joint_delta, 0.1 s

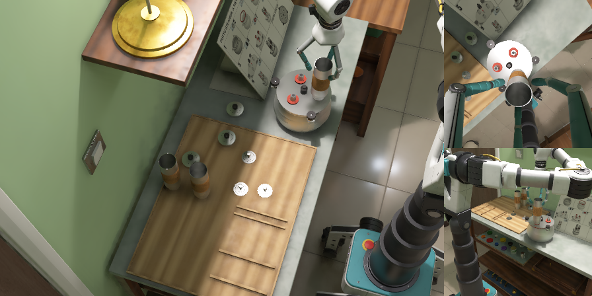R joints 81 71 -71 120 -87 101 34, 378 -276 272, -1 0 -100, -97 -26 1, 63, tips 0 -37 199, 33 19 199, -33 19 199. Torso joints 444. Base. Camera 292 788 1747, 17 -44 -88, -96 -29 -4

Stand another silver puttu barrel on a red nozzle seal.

R510496507496510514501501t500499501i500500500m500500500 B500500500
